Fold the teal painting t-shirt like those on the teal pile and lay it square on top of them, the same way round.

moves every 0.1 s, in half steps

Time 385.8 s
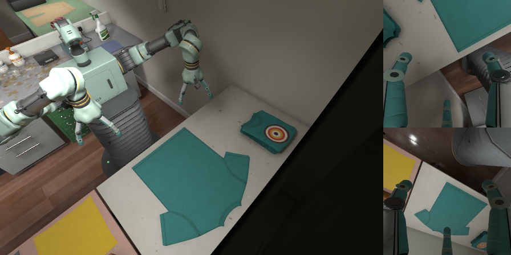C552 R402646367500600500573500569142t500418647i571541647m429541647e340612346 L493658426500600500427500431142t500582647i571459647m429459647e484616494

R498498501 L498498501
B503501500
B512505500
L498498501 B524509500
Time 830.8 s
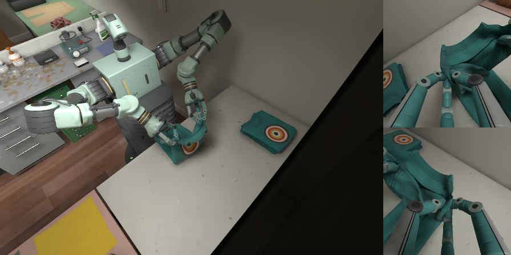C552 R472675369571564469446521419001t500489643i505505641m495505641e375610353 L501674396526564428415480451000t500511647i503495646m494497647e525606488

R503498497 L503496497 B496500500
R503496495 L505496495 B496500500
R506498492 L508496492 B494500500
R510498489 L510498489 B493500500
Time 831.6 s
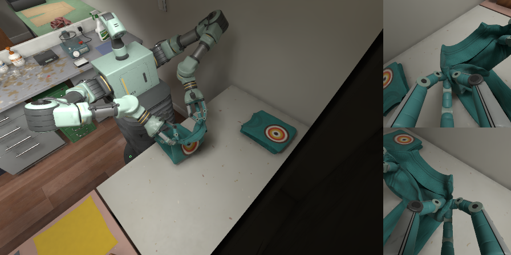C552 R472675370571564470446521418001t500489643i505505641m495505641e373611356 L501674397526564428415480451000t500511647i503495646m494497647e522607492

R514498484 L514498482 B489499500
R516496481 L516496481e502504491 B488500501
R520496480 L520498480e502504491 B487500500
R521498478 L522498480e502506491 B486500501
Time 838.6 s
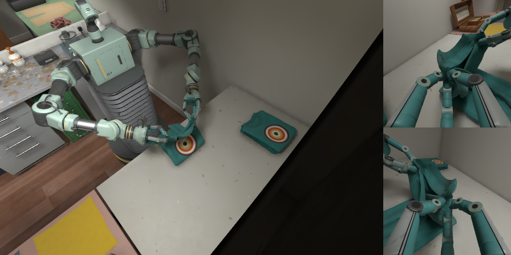C552 R460684381595530499490529405001t500489643i505505641m495505641e337644391 L490684409495531405404472495000t500511647i503495646m494497646e489647533

R473530530492480479500 L474528527480522495500
R472530528491480482500 L475530529481520492500
R472530528491480482500 L475530529481520492500
R474530527489480482500 L474530527481518491500
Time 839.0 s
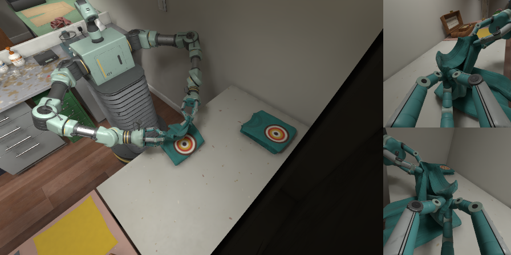C552 R456689385598520509504525403001t500489644i505504641m495504641e334649390 L486689414485521403403476510000t500511647i503495646m494497646e491651537

R476530525489482482500 L476530527481518491500
R475530523487484483500 L476530527480516489500
R477528523487486483500 L478528526482514488500
R477526523485488483500 L480526526482512488500
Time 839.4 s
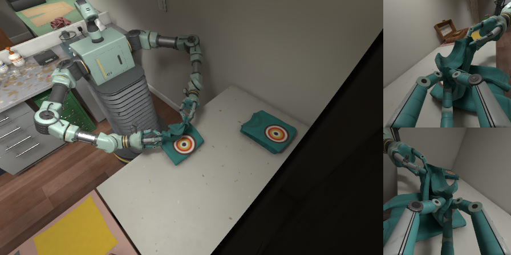C552 R452695389598511517515517403001t500489644i505504641m495504641e332655390 L482694418477512403404484521000t500511647i503495646m493497646e491658539

R479524524485488483500 L479524524484512488500
R479522522486490485500 L481522522484510486500
R479522522486492485500 L481520522484508486500
R480520520486494487500 L483520521484506488500
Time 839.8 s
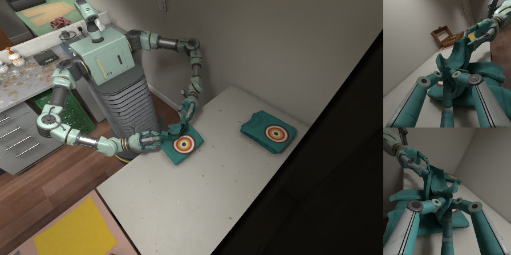C552 R448699393597503522522507403001t500489644i505504641m495504641e330662390 L479698421473505404404494527000t500511647i503495646m493497646e491664542

R482518519486494487500 L483516521484506488500
R484514519486494487500 L482516519486506487500
R484514517486496487500 L484514517486504487500e495534505
R484512517486498487500 L484514517487504489500e494534510
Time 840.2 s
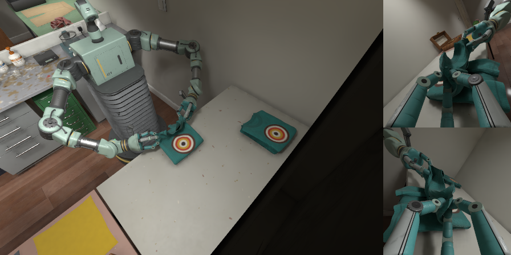C552 R446702396597498525525497403001t500489644i505504641m495504641e328667390 L477701424470499405405504530000t500511647i503495646m493497646e491670544

R486512516489498488500 L486512516489502488500
R485510514489498488500 L487508514489502488500
R487508514489498490500 L487508514489502488500
R488508511489498490500 L488508511489502490500
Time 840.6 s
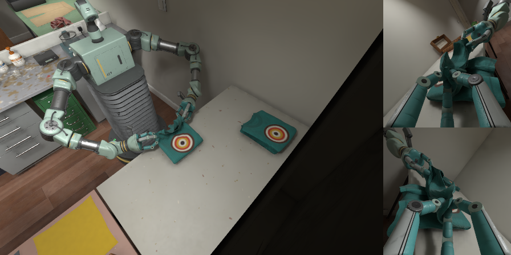C552 R443704398596494526525489404001t500488644i505504641m495504641e326671391 L474703427468495405406512531000t500511647i503495646m493497646e490675546

R489508513492498492500 L489508513490502492500
R490506511492500492500 L490506511492500492500
R490506511492500492500 L490506511492500494500
L493502506495500495500
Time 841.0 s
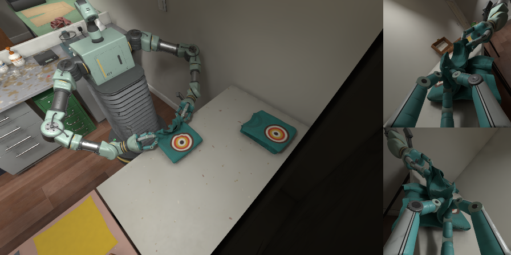C552 R442705399596490527525483405001t500488644i505504641m495504641e326674392 L473705428468491406406517530000t500511647i503495646m493497646e489678547

hold
L499496502
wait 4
R499496502
hold
R499494504
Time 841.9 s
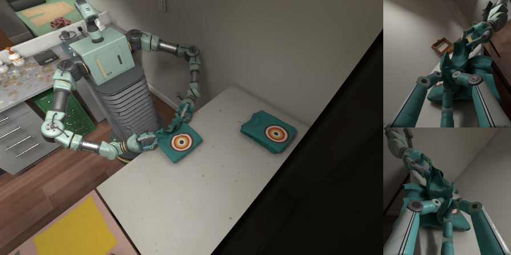C552 R442706400596490527525482405001t500488644i505504641m495504641e325675392 L473705428468491406406518530000t500511647i503495646m493497646e489679547

hold
R499496502
hold
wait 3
R497496503498500499500 L499498502497500497500
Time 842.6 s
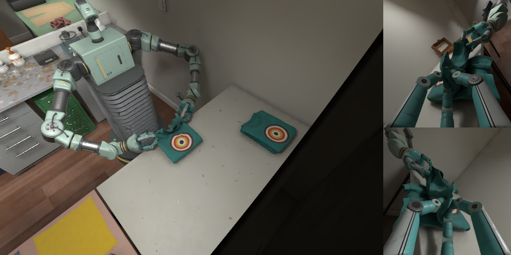C552 R442705400596490527525482405001t500488644i505504641m495504641e325674392 L473705428468491406406518530000t500511647i503495646m493497646e489679547

R496496501495500495500 L499496502495500495500
R494496502492502492500 L497496505492498492500
R494496500491502490500 L497496505492498492500
R494494502489502490500 L498496507489498490500
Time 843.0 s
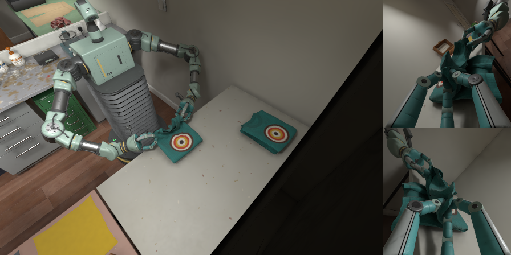C552 R441705399595487527523477405001t500488644i505504641m495504641e325676392 L473705429468488406407523529000t500511647i503495646m493497646e489680548

R494494500489502488500 L498496507489498488500
R494496500489502488500 L498494507487498489500
R494496500488502487500 L498496507487498489500
R494494500489502488500 L500496506487498491500
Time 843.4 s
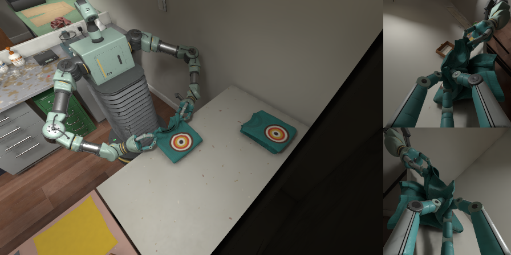C552 R440705399595482527520469407001t500488644i505504641m495504641e325678393 L473704430468484407409531526000t500511647i503495646m493497646e488683548

R494494502489502488500 L500494506487498489500
R494496502491502490500 L499494504489498490500
R494496502492502492500 L497496505492498492500
R496496501
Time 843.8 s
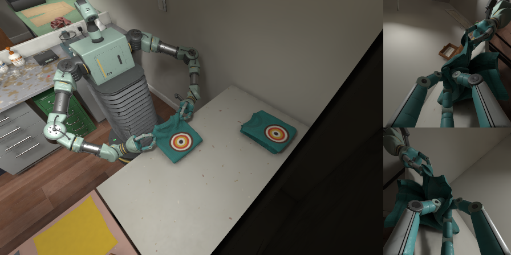C552 R440704399594478527517463409001t500488644i505504641m495504641e324680393 L473704430468480407410538523000t500511647i503495646m493497646e487685548

L499498502498500499500
R498496501499500498500
L499498502
hold
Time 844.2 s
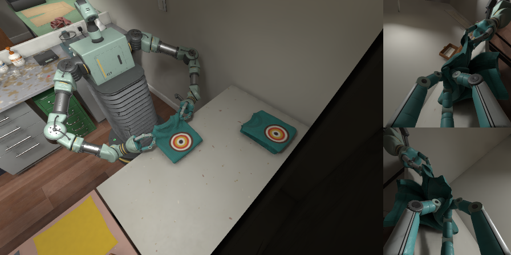C552 R439704399594478527517463409001t500488644i505504641m495504641e324681393 L473704431468479408410538523000t500511647i503495646m493497646e487685548

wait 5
Rt500523485i477485480m522486481 Lt500468478i468522466m536520466
Rt500522486i479486482m521487482 Lt500477486i478516479m526514479
Rt500521487i480487483m520487484 L498496501t500493495i497505494m507503494
Rt500520488i481487484m519488485 Lt500502499i508498500m495496500
Ri481488485 Lt500502499i510498501m494496500
Rt500520489i482488486m518488486 Lt500502500i510498502m494496501
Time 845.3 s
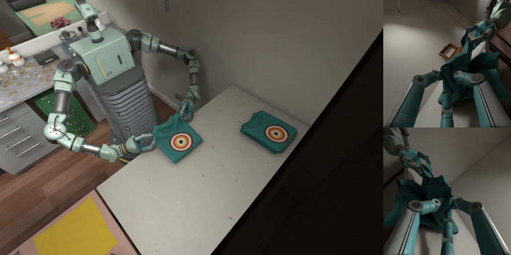C552 R439704399594478527517463409001t500488644i505504641m495504641e324681393 L473704430468479408410538523007t500513647i508494646m490494646e487685548

R499496502t500519489i483489486m517489487 Lt500506500i510496501m493496501
Rt500511494i490493493m510493494 L499496502i506497500
Rt500499500i503500502m497500502 Li503498500
Rt500493502i511505505m489505505
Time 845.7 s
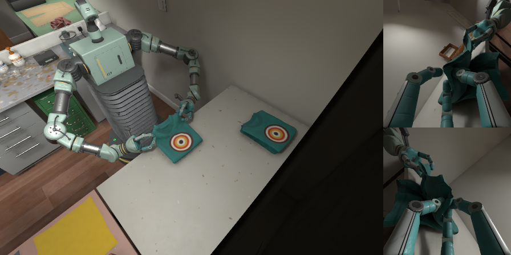C552 R439704399594478527517463409002t500488645i506504642m494505642e324681393 L473704431468479408410538523022t500519647i517491647m484491647e487685548

Rt500493502i512506505m488506505
Rt500493502i511505504m489505504
Rt500493501i508504502m492504502 Lt500504500i503498500m496498500
R499496502t500496500i504502500m496502500
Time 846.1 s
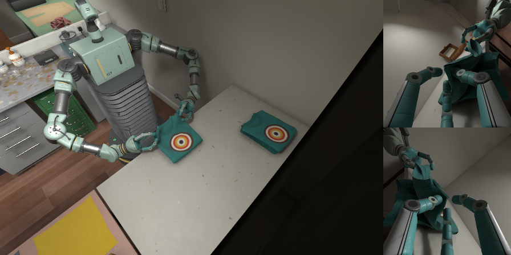C552 R439704399594478527517463409026t500479647i518510647m482510647e324681393 L473704431468479408410538523024t500520647i517491647m483490647e487685549

L498496501
hold
hold
L499496502
R498496501 L499494502
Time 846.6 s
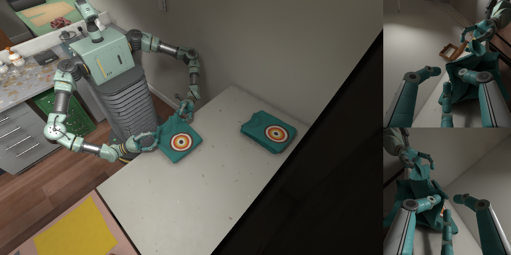C552 R439704399594478527517463409030t500477647i520511647m480511646e324681393 L473704430468479408410538523030t500523647i520489647m480488647e487685548

R498494499 L501494504
R495494495501500502500 L503494505
R492494492 L509494510502500501500
R486492487503500503500 L514492513
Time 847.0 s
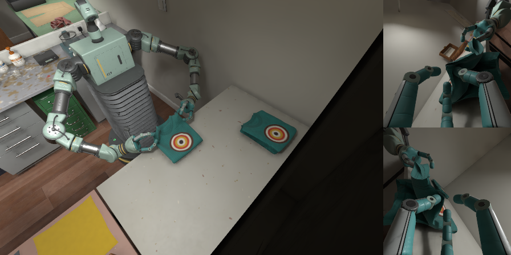C552 R439704398594478527517463409030t500477647i520511647m480511646e324680393 L474703431468480407410537523030t500523647i520489647m480488647e487684549

R483490484503500503500 L519490516503500503500
R480488480505500503500 L521490517503500503500
R480490480505500503500 L522490519505500505500
R480490480505500503500 L521490517
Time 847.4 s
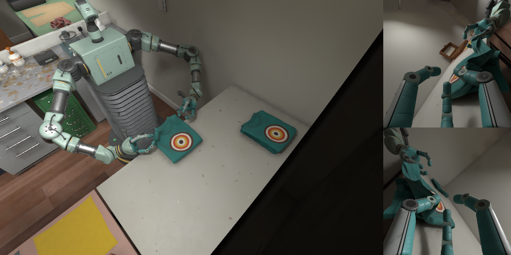C552 R436702394594479526518466408030t500477647i520511647m480511646e321678392 L478702434469481407409535524030t500523647i520489647m480488647e488682551

R483492482503500503500 L521490517503500503500
R485492483503500503500 L518490514503500503500
R489494488 L513492511
R492494492 L506494507
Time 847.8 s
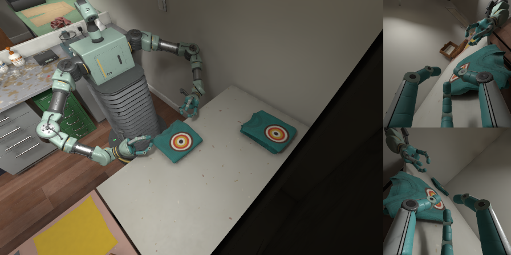C552 R433702391595481526519468407030t500477647i520511647m480511646e319676392 L481701436469482407409533524030t500523647i520489647m480488647e489680553

R495494497
hold
hold
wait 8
R500496506506504500500t500499500i501501500m499501500 L496496501502498506500i501499500
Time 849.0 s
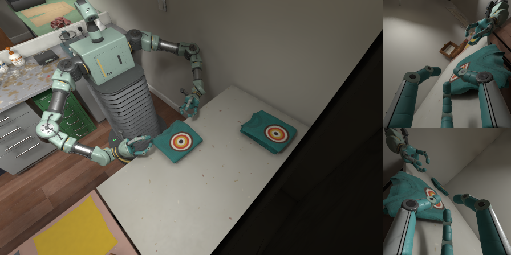C552 R433701391595481526519468407030t500477647i520511647m480511646e319676392 L481701436469482407409533524030t500523647i520489647m480488647e489679554

R501494510511506503500t500498500i502501500m498501500 L492494502503494512500t500502500m499499500
R502492514518508504500 L488492501502492516500
R502492514518508504500t500498500i502501500m498501500 L486492502503490518500t500502500i502499500m498499500
R502492516519510501500 L485492500503490520500
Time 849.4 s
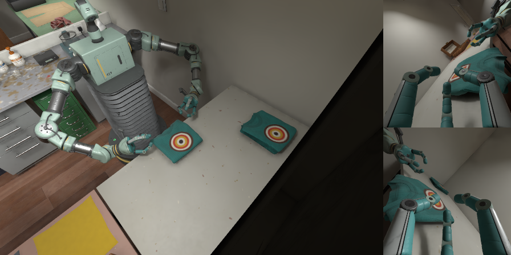C552 R434701392596480520515476404034t500475647i522512647m478512646e317676392 L480700436474481405406525521033t500525647i521488647m479487647e489681556

R502492516521510503500t500498500i502501500m498501500 L485492500504490522500t500502500i502499500m498499500
R501492518523510502500 L484492500504490522500
R501490518525510502500t500498500i502501500m498501500 L484490500504488524500t500503500i502498500m498499500
R501492520525512502500t500498500 L482490501505488526500t500502500
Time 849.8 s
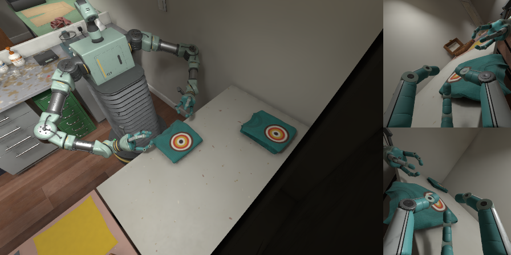C552 R434700395597480512510489401038t500473647i523513647m477513646e314679393 L478699436482481403402512516038t500527647i523487647m477487647e488685558

R502490522527512501500t500497500i502501500m498501500e493518506 L482490501503488528500t500503500i503498500m497499500
R502490522527514501500i502501500m498501500 L480492501501486529500i502499500
R502492522529514501500t500497500i503502500m497502500 L480492501501486529500t500503500i503499500m497498500
R502492524531514500500 L478492502502486531500e483538507
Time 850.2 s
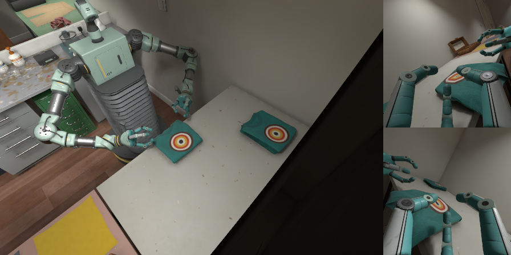C552 R435698398598479501502505400043t500470647i526515647m474515647e312682394 L475698435493480402400495508044t500530647i526485647m474485647e485692561

R500494525533514502500t500497500i503502500m497502500 L478492504502486532500t500503500i503499500m497498500
R501492527535514501500 L476492504503486534500i502499500
R498494525535514501500t500497500i503502500m497502500 L476496504503484536500t500503500i503498500m497498500
R497496528537514499500i502501500m498501500 L474496505501484537500
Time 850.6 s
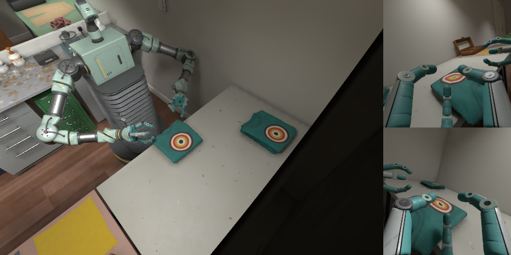C552 R435698402598481489494525403050t500467647i529517647m471517647e312687396 L472697436505482402403476499050t500533647i528484647m471483647e483696562

R495498528539516498500t500497500i503502500m497502500 L475500507502484539500t500503500i503498500m497498500
R494502531541516499500i502501500m498501500 L473502509502484541500
R494502531543516499500t500497500i503502500m497502500 L474504511503484543500t500503500i503498500m497499500
R489506530543516499500i502501500m498501500 L471506514503484543500
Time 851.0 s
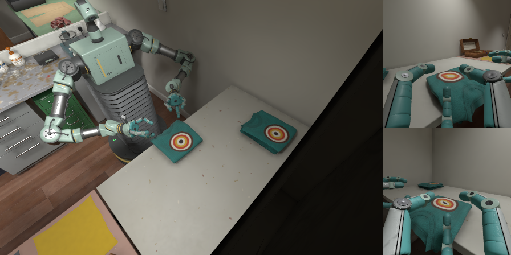C552 R434698406596485476486547413056t500464647i531518647m469518647e313691397 L468698437518486403412454490057t500536647i531482647m468482647e481699560

R487508530545516498500t500497500i503502500m497502500 L471508514502484545500t500503500i503498500m497499500
R485510531545516498500i502501500m498501500 L471510516502484545500
R485510531545516498500t500496500i503502500m497502500 L472510518500482546500t500503500i503498500m497498500
R483514529545518497500m498501500 L472514520500482546500
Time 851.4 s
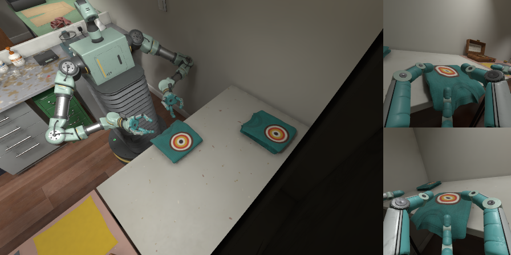C552 R432700410593493464479568430063t500461647i534520647m466520647e315697400 L464700440531493405429432482063t500539647i534480647m466481647e477705558

R483514529545518497500t500496500i503502500m497502500 L470514520500482546500t500503500i503498500m497498500
R481518530545518497500 L472516520499482544500t500503500
R483518529545518497500t500497500i503502500m497502500 L472518520499482544500t500504500i503499500m497498500
R482520527542518495500 L474520519499482542500i502499500
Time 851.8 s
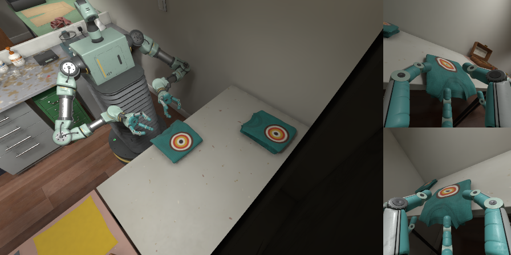C552 R429704415589502454474585453070t500457647i537522647m463521647e317706405 L459703443541503409451416476070t500543647i537479647m463479647e471714555

R484520525540518496500t500497500i503502500m497502500e519546532 L476520519498482540500t500503500i503498500m497498500
R483520523536518497500 L480520518497482536500
R485520521534516497500t500497500i503501500m497501500 L480520518498482533500t500503500i503498500m498498500
R487522520532516496500 L483522515498484532500t500502500
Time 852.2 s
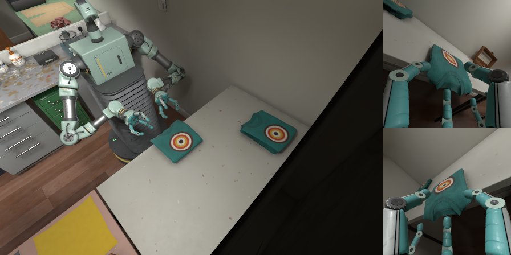C552 R426708418584512446472593477076t500454647i540523647m461523647e320714411 L456708446549512413474407473076t500546647i540477647m460477647e462723553

R490522517528516497500m498501500 L485522512499484529500m498499500
R491522515526516497500 L486522510499486527500t500501500
R493520512522514498500t500499500i501501500 L487522507498486525500
R495520512522512496500 L489522507499486521500
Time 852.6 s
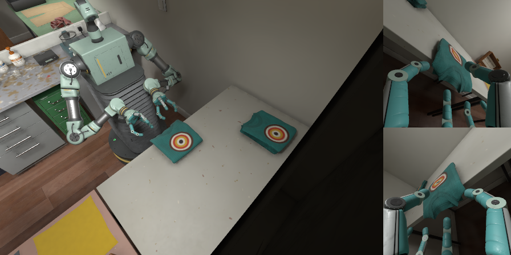C552 R424713421579520442472596495079t500453647i541523647m459524647e322721418 L454712448553520418492404472079t500547647i541476647m459476647e454730551

R496520509518512497500t500499500 L491522504499488519500t500501500i501500500
R498522507518510497500 L493520504500488516500
R497520505514510498500 L495520503500490515500
R499518504514510498500 L496518501500490515500
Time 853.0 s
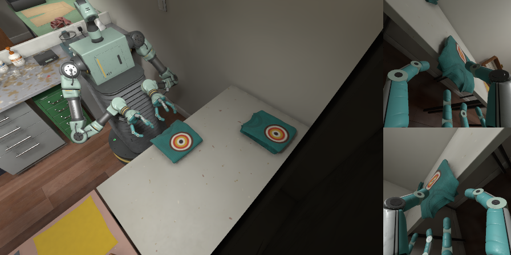C552 R424717422576525439474596507080t500452647i541524647m459524647e323725423 L452716448557525422505404472080t500548647i541476647m459476647e447734550

R499520504512510499500t500499500i501501500m499501500 L498520501499492513500t500501500i501499500m499499500
R501518504512508499500 L498518501499492511500
R501518502510508499500 L498518501499492511500
R501516502508506500500i501500500 L498516501500492508500
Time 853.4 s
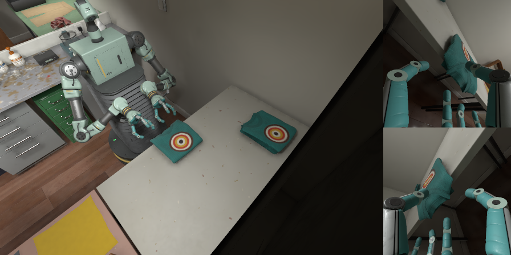C552 R424720422572529437475596515081t500451647i542525647m458524647e325729427 L452720448559529424513405473082t500549647i542476647m458476647e443736549

R501516502508506500500t500499500i501500500m499500500 L498514499500494508500m499500500
R502514501508506500500 L499514498500494508500
R502514501508506500500 L500514500500494508500
R502512501506506500500 L500514500500494506500
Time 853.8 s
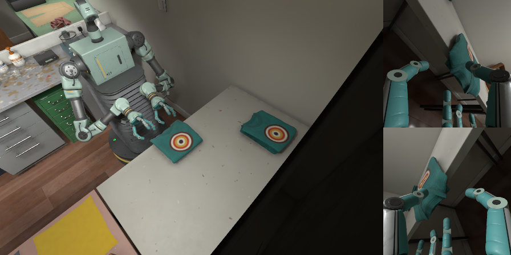C552 R424723422570532436476595521082t500450647i543525647m458524647e325730430 L452723448560532427519405474082t500549647i542476647m458476647e440737548

R501512502506504498500m499501500 L500512500500496506500t500501500i501499500
R501510502504504499500 L499510498499496504500
R500508500504504499500 L499508498501496504500
R502504499 L498506501
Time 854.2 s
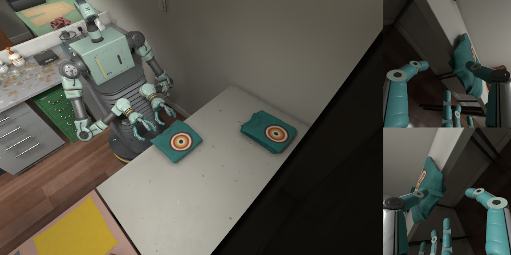C552 R425726422569534435477594524083t500450647i543525647m457525647e326732431 L453725448561534428522406474083t500550647i543475647m457476647e438738548

R500502500 L498502501501498502500
hold
hold
hold
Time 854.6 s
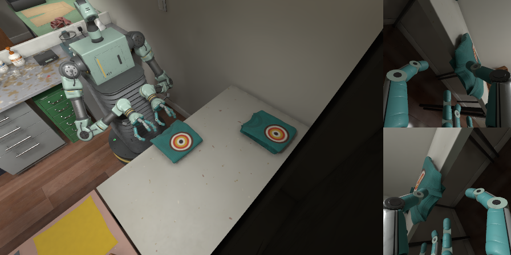C552 R425726422568534435477594525083t500450647i543525647m457525647e326732432 L452726448561535429523406474083t500550647i543475647m457476647e438738547

R510498491 L510498491
R522498480 L522500480
R529498470 L530500471
R531498469 L531500469
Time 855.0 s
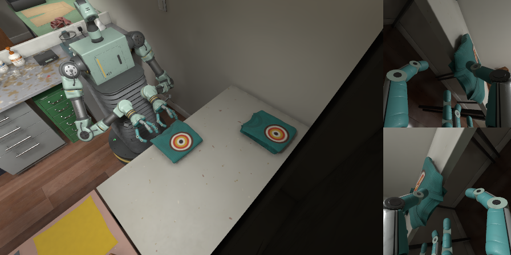C552 R428727418568534435477594525083t500450647i543525647m457525647e328730430 L456726444561535429523406474083t500550647i543475647m457476647e440737546

R527500470 L529500470
R526498473 L526498473
R524498475 L524500475
R522498475 L521498476
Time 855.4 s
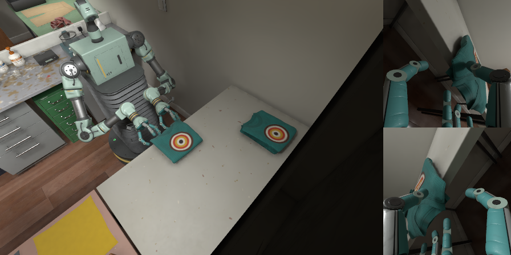C552 R433727413568534435477594525083t500450647i543525647m457525647e331728427 L461727439561535429523406474083t500550647i543475647m457476647e443735542

R520498480 L519498478
R518498483 L518496481
R515496486 L514498484
R513498488 L511498487
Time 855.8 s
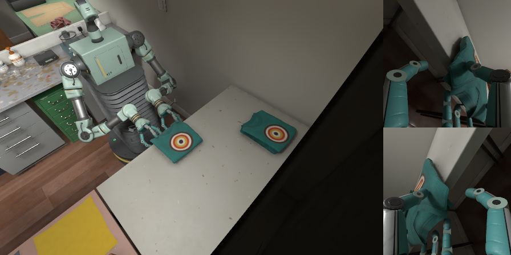C552 R436727410568534435477594525083t500450647i543525647m457525647e333726425 L464727436561535429523406474083t500550647i543475647m457476647e445733540

R510498489 L508498490
R506498492t500501500m501499500 L506496492t500499500i499501500m501501500
R505494495502500501500 L505496495502502501500i500501500m500500499
R503492497505498505500t500503500i498499500m503498500 L503492495503502505500t500497500i498502500m502501500
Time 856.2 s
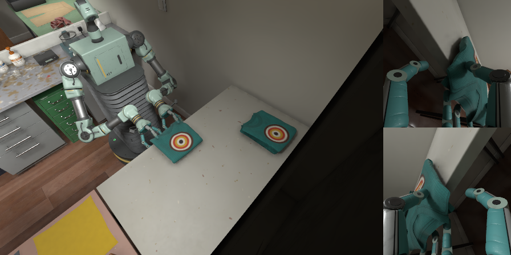C552 R437727409568535435476594526082t500451647i543525647m457525647e334726424 L465727434561535429524407473082t500549647i543475647m458476647e446733539

R503488497510498508500t500506499i493496499m507496499 L501490498508502508500t500494499i492505499m508504499
R501486498513498509500t500503500i497498500m503499500 L501486496509500512500t500485498i481511496m519511496
R501484496516500512500t500510499i488493498m512493498 L501484496514500513500t500474494i468518489m532518489
R501484498516498514500t500521495i475486492m525485492 L500484494514502515500t500472492i468518486m532519486
